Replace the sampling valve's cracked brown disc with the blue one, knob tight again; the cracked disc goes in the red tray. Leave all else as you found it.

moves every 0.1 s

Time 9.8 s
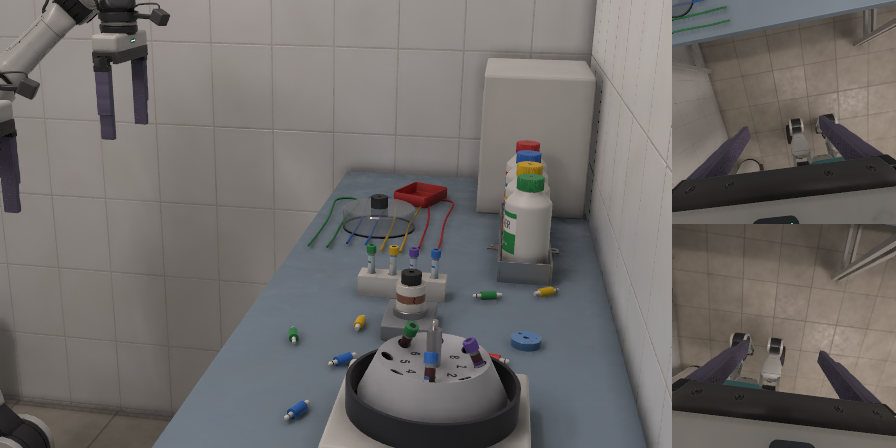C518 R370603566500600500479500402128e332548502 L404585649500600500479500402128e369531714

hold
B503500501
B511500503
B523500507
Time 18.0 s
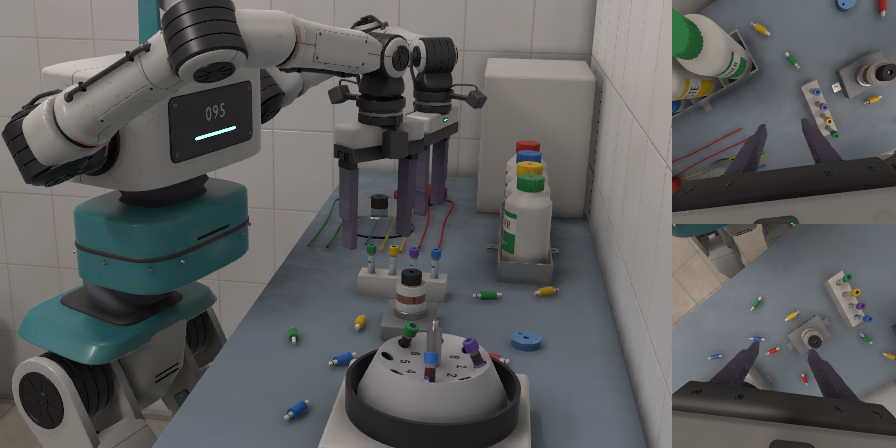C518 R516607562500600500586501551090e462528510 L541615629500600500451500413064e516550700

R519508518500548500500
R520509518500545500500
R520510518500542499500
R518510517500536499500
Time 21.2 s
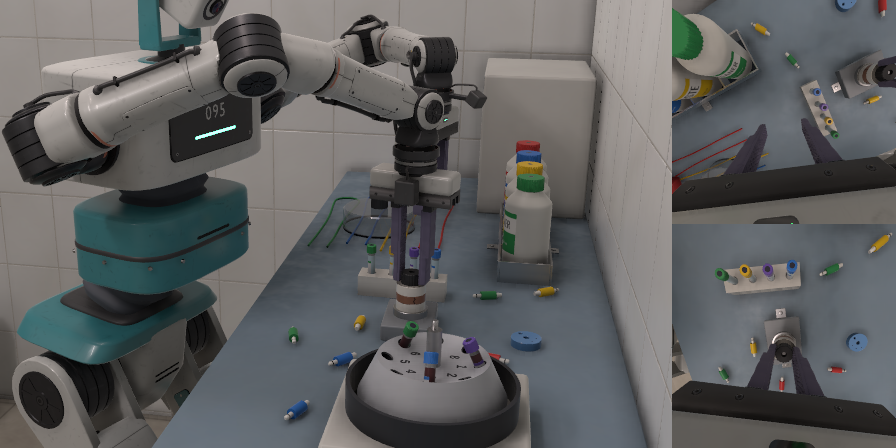C518 R529627574500600500590500457030e473535530 L541615629500600500451500413064e516550700

R500500500500475500500
R501500500500460500500
R501500500500450500500
R501500500500446500500
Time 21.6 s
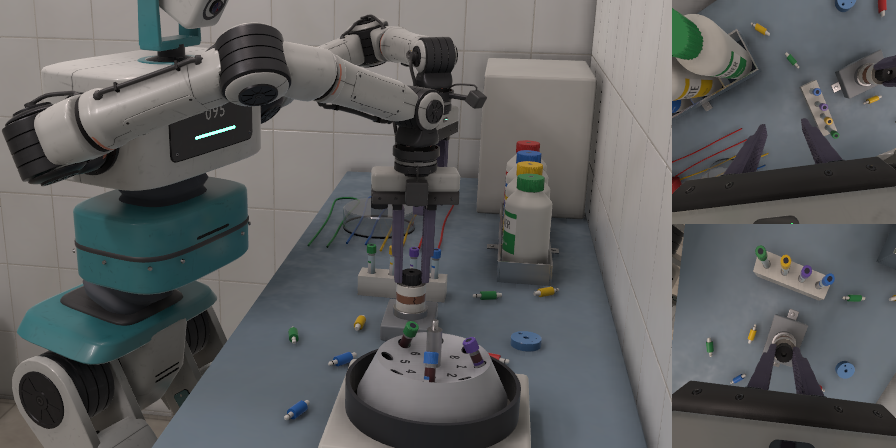C518 R529627574500600500600500510030e474538528 L541615629500600500451500413064e516550700

R501500500500446500500
R501500500500446500500
R501500500500445500500
R501500500500445500500
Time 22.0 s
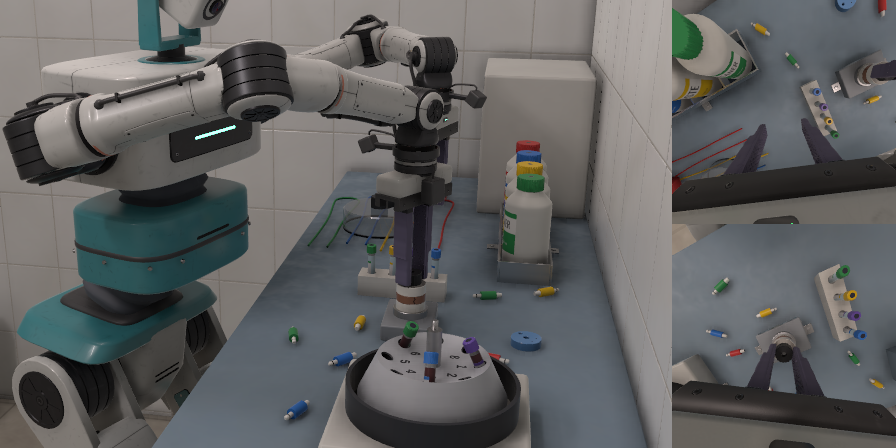C518 R529627574500600500560500580030e475543525 L541615629500600500451500413064e516550700

R501500500500446500500
R501500500500446500500
R501500500500445500500
R501500500500445500500
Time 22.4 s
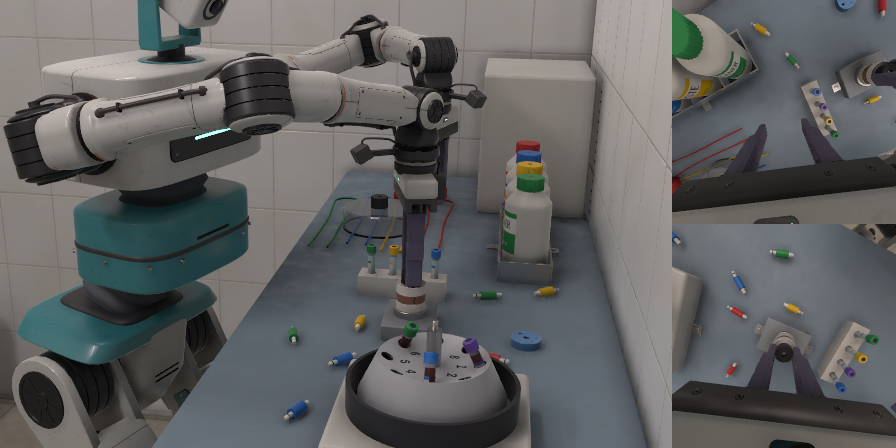C518 R529627574500600500493500600030e475547523 L541615629500600500451500413064e516550700

R501500500500445500500
R501500500500445500500
R501500500500446500500
R501500500500446500500
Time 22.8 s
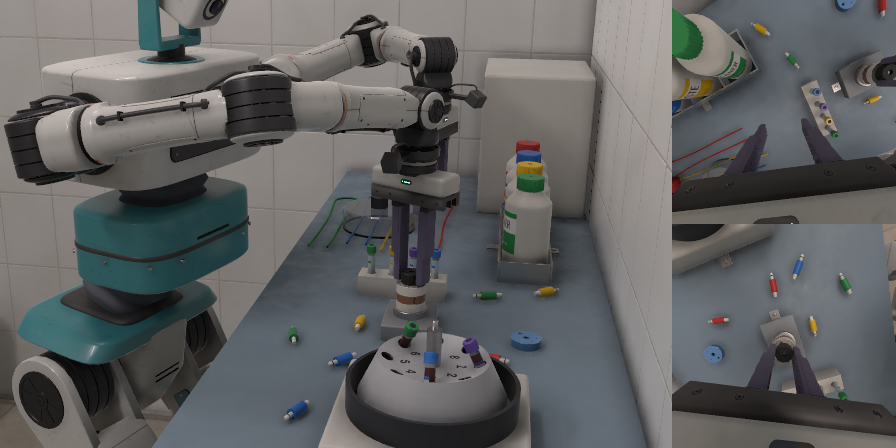C518 R529627574500600500416500554030e476550522 L541615629500600500451500413064e516550700

R501500500500445500500
R501500500500445499500
R501500500500445499500e500501499
R501500500500445499500
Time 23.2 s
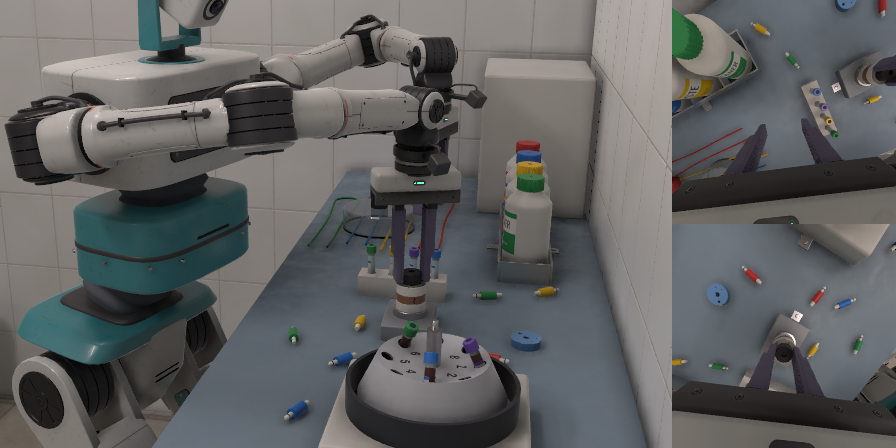C518 R529627574500600500403500474030e476553521 L541615629500600500451500413064e516550700

R501500500500445499500
R501500500500449499500
R501500500500454499500
R501500500500467500500
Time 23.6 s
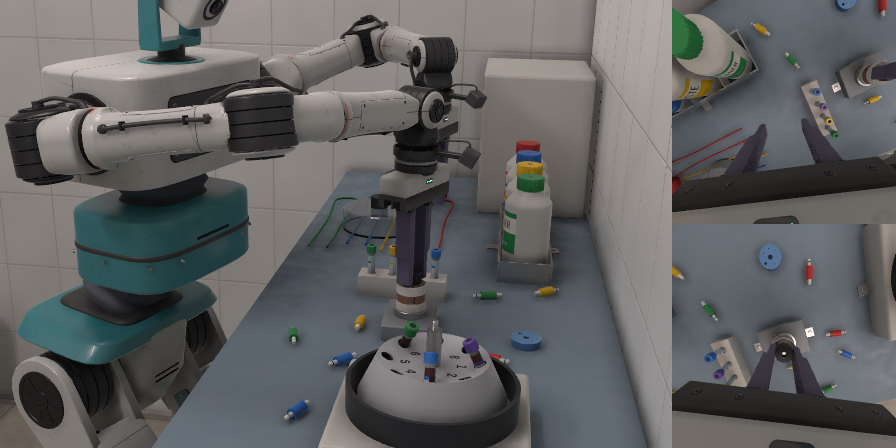C518 R529627574500600500448500414030e476555521 L541615629500600500451500413064e516550700

R501500500500485500500
hold
hold
R501500500500500500514
hold
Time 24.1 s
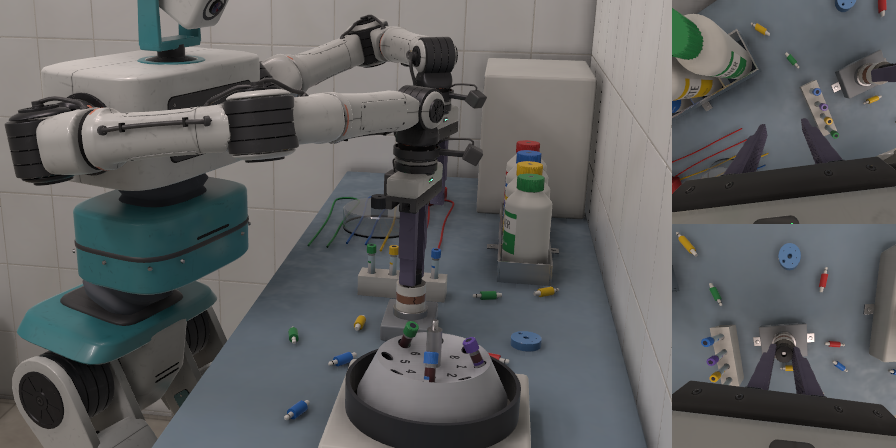C518 R529627574500600500461500408030e477555521 L541615629500600500451500413064e516550700

hold
hold
R499500500500503500500
R499500500500518500500
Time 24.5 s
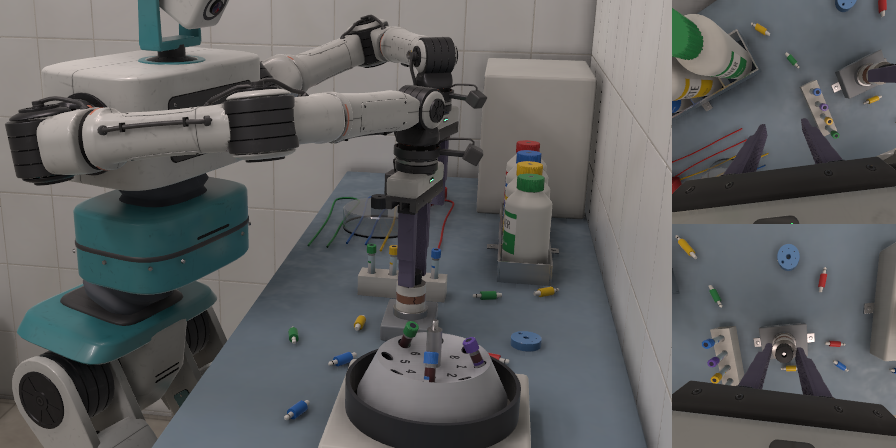C518 R529627574500600500456500410044e477555521 L541615629500600500451500413064e516550700

R500500500500535500500
R500500500500547500500
R500500500500553500500
R500500500500556500500
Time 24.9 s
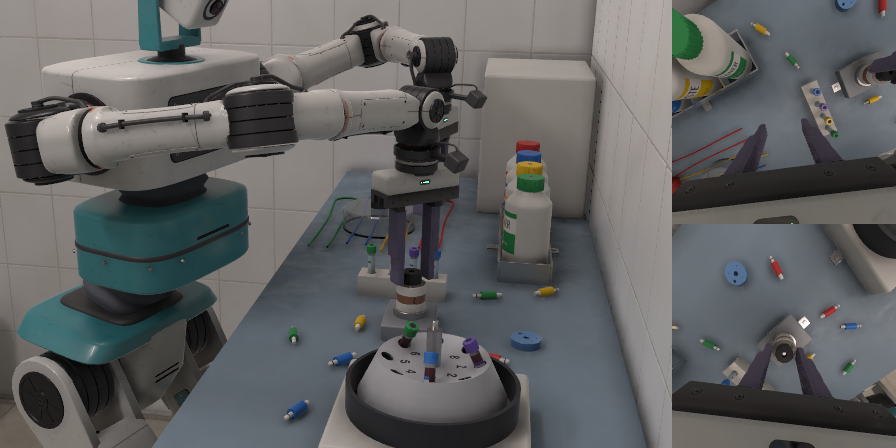C518 R529627574500600500408500462044e476554521 L541615629500600500451500413064e516550700

R500500500500556500500
R500500500500556499500
R499500500500556500500e498489502
R500500500500556500500
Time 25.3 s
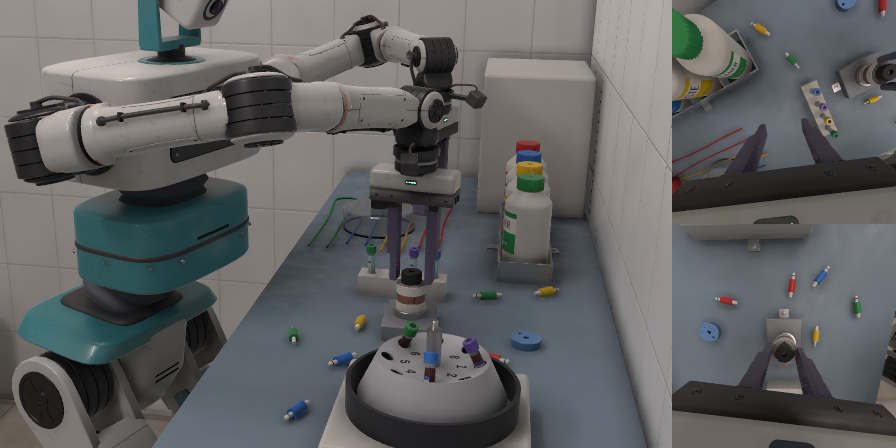C518 R529627574500600500410500544044e476550522 L541615629500600500451500413064e516550700

R500499500500556500500
R500500500500557500500
R500500500500557500500
R500500501500556500500
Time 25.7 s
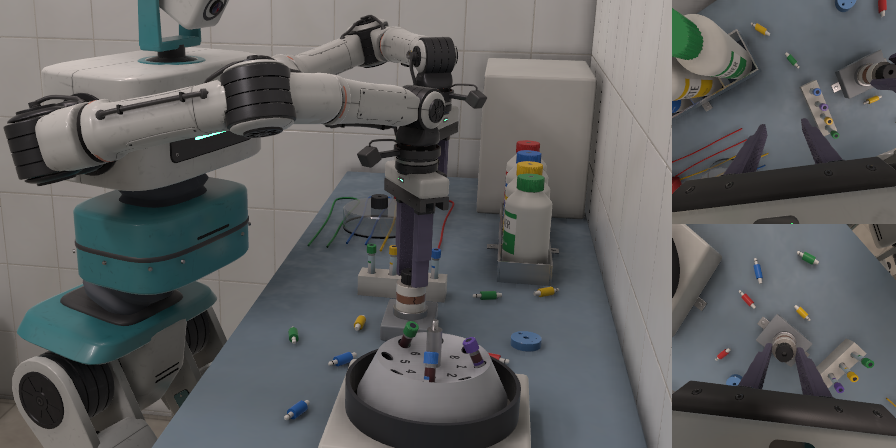C518 R529626574500600500474500597044e475547523 L541615629500600500451500413064e516550700

R500500500500556500500
R500500500500556500500
R500500500500556500500
R500500500500556500500
